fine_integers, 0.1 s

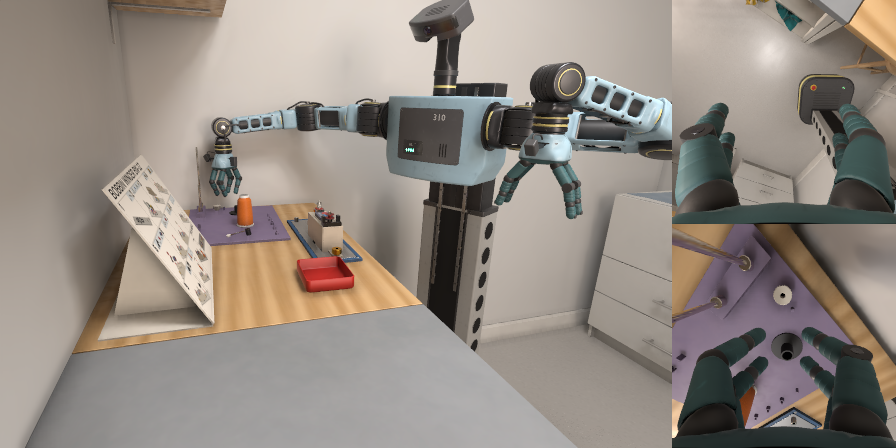R 350 -660 86, -1 2 -100, -96 -28 0, 37, tips 18 -26 131, 19 26 132, -19 26 131, -19 -27 131. L 285 359 220, 0 0 -100, 0 -100 0, 112, tips 19 66 131, 19 -66 131, -19 -66 131, -19 66 131. Base. Camera 1116 621 406, -69 -66 -29, -70 72 2
35019,-66032,8566,-25003,18794,268,3665,1837,-2648,13136,1857,2637,13173,-1857,2647,13133,-1857,-2666,13118,28531,35895,21978,-31410,-13,16,11170,1857,6611,13104,1857,-6611,13102,-1857,-6611,13103,-1857,6612,13102,0,0,0

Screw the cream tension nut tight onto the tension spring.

35725,-68776,6105,-25504,18340,-71,3623,1837,-2653,13133,1857,2642,13168,-1857,2631,13126,-1857,-2676,13112,28522,35923,21964,-31412,-12,18,11170,1857,6611,13104,1857,-6611,13103,-1857,-6611,13103,-1857,6615,13100,6,2,0
